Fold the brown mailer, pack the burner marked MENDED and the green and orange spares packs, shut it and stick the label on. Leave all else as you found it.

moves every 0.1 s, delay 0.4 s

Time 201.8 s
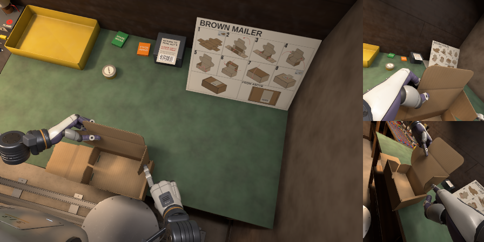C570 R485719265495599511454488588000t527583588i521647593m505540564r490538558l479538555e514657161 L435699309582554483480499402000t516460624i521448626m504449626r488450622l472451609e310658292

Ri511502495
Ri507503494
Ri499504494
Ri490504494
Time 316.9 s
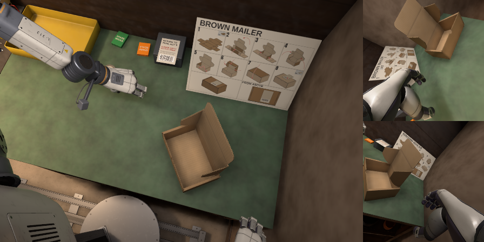C570 R541697238508598515547483586060t515509624i521584625m504584625r487585622l472587609e502670132 L453711354502597523400500510067t515494624i524412626m507412625r490460566l479461559e377600355

L468490542503493500500
L468490541503493500500
L473492535503494500500
L485496519
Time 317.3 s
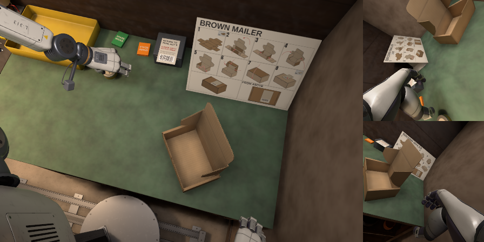C570 R541697238508598515547483586060t515509624i521584625m504584625r487585622l472587609e502670132 L439707371500596527400500499067t515494624i524412626m507412625r490460566l479461559e367594349

L496499506
hold
hold
hold
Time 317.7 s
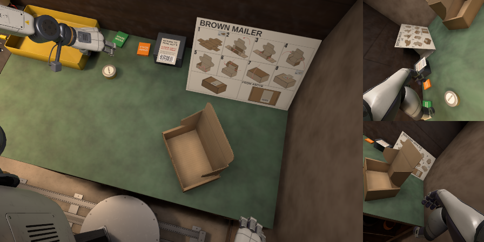C570 R541697238508598515547483586060t515509624i521584625m504584625r487585622l472587609e502670132 L426703388497595530401500490067t515494624i524412626m507412625r490460566l479461559e357595343

L500500500500499500500
R500503500e500503500 L500503500e501502501
R500511500e500511500 L501511500e500510500
R500519500e500519500 L501519500e500519500
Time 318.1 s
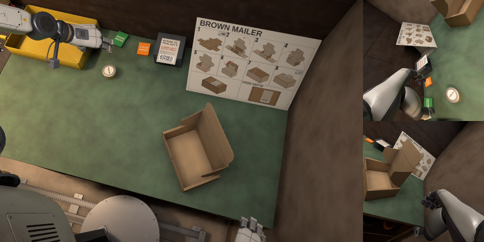C570 R541697238508598515547483586060t515509624i521584625m504584625r487585622l472587609e502670132 L425702389497595531401500489067t515494624i524412626m507412625r490460566l479461559e357596343

R500525500e499523500 L500525500e500525501
R500527500e498523500 L500527501e500526501
R500525500e499522500 L500524501e500524501
R500522500e500521500 L499522500e500522500
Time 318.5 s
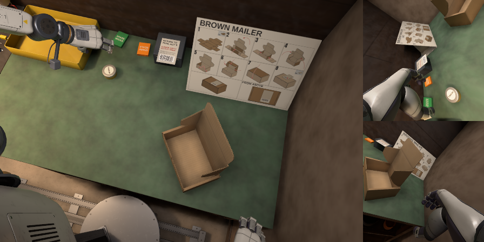C570 R541699238508598515547483586060t515509624i521584625m504584625r487585622l472587609e502672132 L425705389497595531401500488067t515494624i524412626m507412625r490460566l479461559e357598343

R500520500e500521500 L500520499e500520500
R500518500e501520500 L500518499e500519499
R500512500e502518500 L500512500e500514498
hold
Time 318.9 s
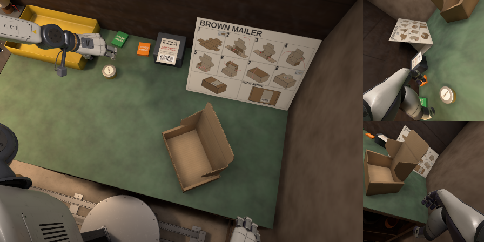C570 R541710238508598515547483586060t515509624i521584625m504584625r487585622l472587609e501682132 L425715389497595531401500488067t515494624i524412626m507412625r490460566l479461559e357608343

hold
R500500500
hold
hold
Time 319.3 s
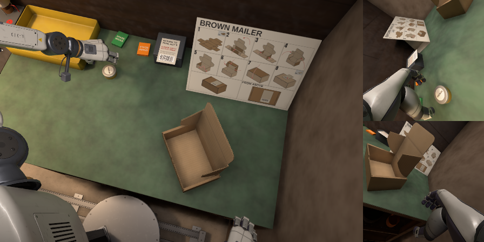C570 R541718238508598515547483587060t515509624i521584625m504584625r487585622l472587609e502690132 L425723389497595531401500488067t515494624i524412626m507412625r490460566l479461559e357616343

L501513501t500505500i499495500m500495500
L501525501
L502529501500501500500
L501528501
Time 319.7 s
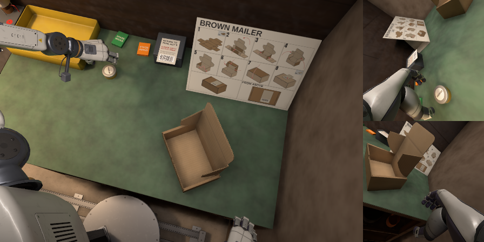C570 R541718238508598515547483586060t515509624i521584625m504584625r487585622l472587609e502691132 L425723389497595531401500488067t515494624i524412626m507412625r490460566l479461559e357616343

L501527500
L500525500
L500520500
L500514499
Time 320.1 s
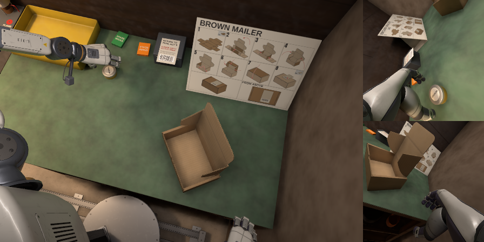C570 R541718238508598515547483586060t515509624i521584625m504584625r487585622l472587609e502691132 L425731389497595531401500489076t515499624i523408626m507408625r490460566l479461559e357623345

L500508499
hold
hold
hold
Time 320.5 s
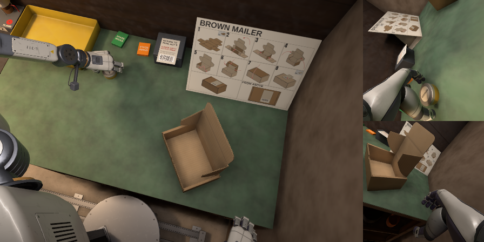C570 R541718238508598515547483586060t515509624i521584625m504584625r487585622l472587609e502691132 L426741390497595531401500489076t515499624i523408626m507407625r490460566l479461559e358633346

Lt500495500i500504500m500505500
hold
Lt500495500m500505500
Lt500495500i500504500m500505500
Lt500495500m500505500
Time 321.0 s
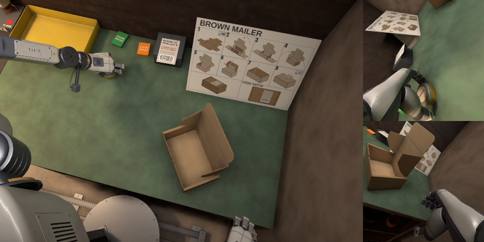C570 R541718238508598515547483586060t515509624i521584625m504584625r487585622l472587609e502691132 L426743389497595531401500489076t515499624i523408626m507407625r490460566l479461559e358635346

Li500504500m500505500
Lt500496500i500504500m500505500
Lt500496500i501504500m500505500
Lt500496500i501504500m500505500
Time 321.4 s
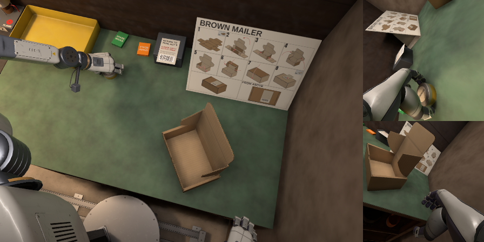C570 R541718238508598515547483586060t515509624i521584625m504584625r487585622l472587609e502691132 L426743389497595531401500489066t515493624i523412626m507413625r490460566l479461559e358635346

Lt500501500i500504500m499500500
Li500505500m500499500
Li500505500
Li500505500
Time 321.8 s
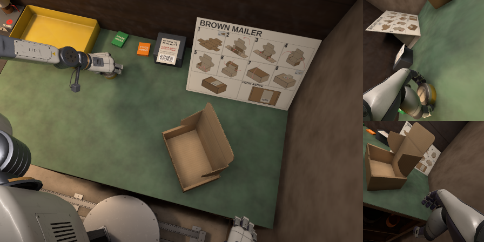C570 R541718238508598515547483586060t515509624i521584625m504584625r487585622l472587609e502691132 L426743389497595531401500489055t515488624i523417626m506419625r490460566l479461559e358635346

Lt500495500i500502500m500502500
Lt500487499i499504499m500506499r500499498l500500498
Lt501481498i499506499m500508498r500500497
Lt501482498i499508498m500508498r500500497l501500497
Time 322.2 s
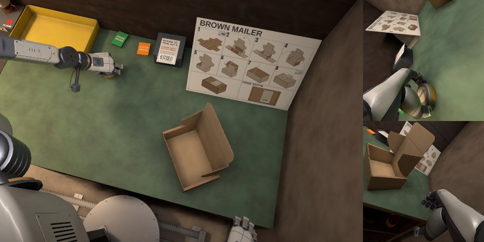C570 R541718238508598515547483586060t515509624i521584625m504584625r487585622l472587609e502691132 L426743389497595531401500489054t515490624i524422626m506419625r490460566l479461559e358635346

Lt501482497i499511498m500509498r500500497
Lr500500497l501499498
Lr500500497l500500498
Lr500500497l500500498
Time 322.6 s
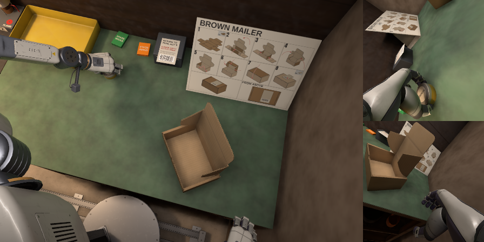C570 R541718238508598515547483586060t515509624i521584625m504584625r487585622l472587609e502691132 L426743389497595531401500489050t515487624i524422626m506421625r490460564l478460558e358635346

L501496498
L503488493t501482498r500499497l500499498
L505483489
L513485479500501500500
L523490469500502500500r500499499l500499498e513486507
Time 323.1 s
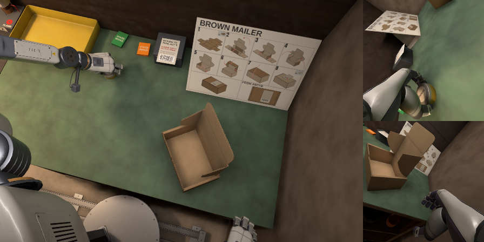C570 R541718238508598515547483586060t515509624i521584625m504584625r487585622l472587609e502691132 L426743389497595531401500489049t515487624i524423625m507422625r490460560l479460554e358635346

L529494462499503500500e515493508
L531495460500503500500e514497508
L532495458500503500500r499499499
L532495457500503500500
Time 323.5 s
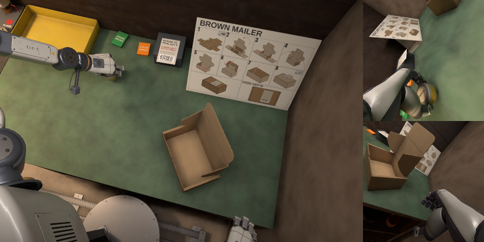C570 R541718238508598515547483586060t515509624i521584625m504584625r487585622l472587609e502691132 L430737383497595531400500490049t515487624i524423625m507422625r490459557l478459552e360627347

L530493460500506500500
L528490464500509500500
L526486468499513500500
L524484471499517500500
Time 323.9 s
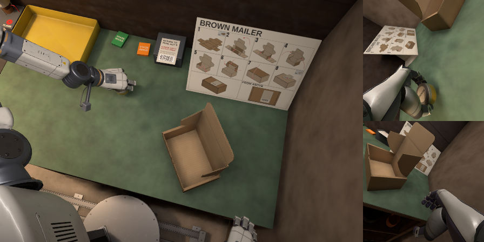C570 R541718238508598515547483586060t515509624i521584625m504584625r487585622l472587609e502691132 L443735366498595531400500494049t515487624i524423625m507422625r490458556l478458551e365626350

L522483473500519499500
L522482473500519499500
L522482473500519500500
L522482474500519500500
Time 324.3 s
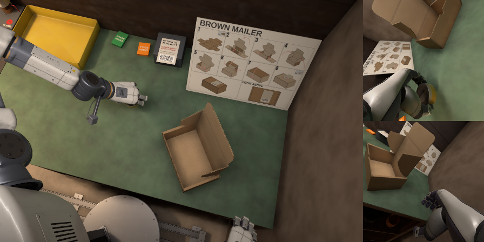C570 R541718238508598515547483587060t515509624i521584625m504584625r487585622l472587609e502691132 L455730351503595530400500509049t515487624i524423625m507422625r489458556l478458551e369629352

L522484473500518500500
L522486473500516500500
L524490470500512500500
L525494468500507500500
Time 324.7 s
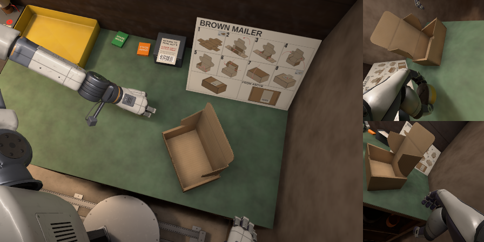C570 R541718238508598515547483586060t515509624i521584625m504584625r487585622l472587609e502691132 L465723339511595528407500536049t515487624i524423625m507422625r489458556l478458551e371631353

L526498465
L526499465500501499500
L527500466e533537500
L528502472500500500500
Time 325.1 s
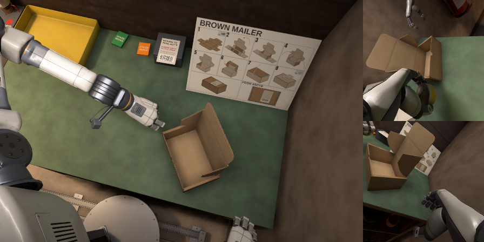C570 R541718238508598515547483587060t515509624i521584625m504584625r487585622l472587609e502691132 L475718327517595526416500555049t515487624i524423625m507422625r489458556l478458551e376639355

L531504481
L532506491
L529511498
L522519501
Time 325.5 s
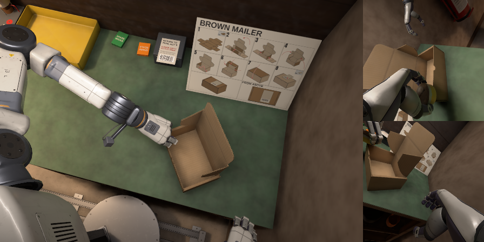C570 R541718238508598515547483587060t515509624i521584625m504584625r487585622l472587609e502691132 L487717313518595525417500556049t515487624i524423625m507422625r489458556l478458551e387655356

L514526502
L507531502
L503534501
L502534501
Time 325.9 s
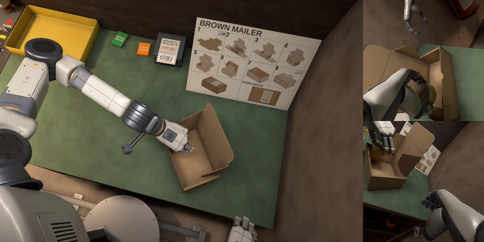C570 R541718238508598515547483587060t515509624i521584625m504584625r487585622l472587609e502691132 L500721310517595525417500556049t515487624i524423625m507422625r489458556l478458551e401666355

L502528501
L501519500t502482498r500499499
L500510499
hold
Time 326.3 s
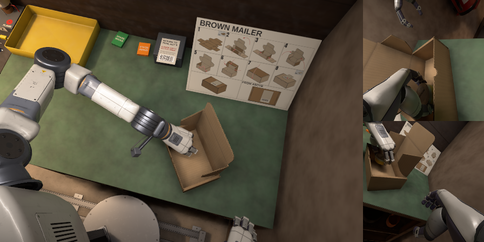C570 R541718238508598515547483586060t515509624i521584625m504584625r487585622l472587609e502691132 L503735310517595525417500556049t515487624i524423625m507422625r489458556l478458551e404673352

hold
hold
hold
L500500501t501487498i499507499m499506499
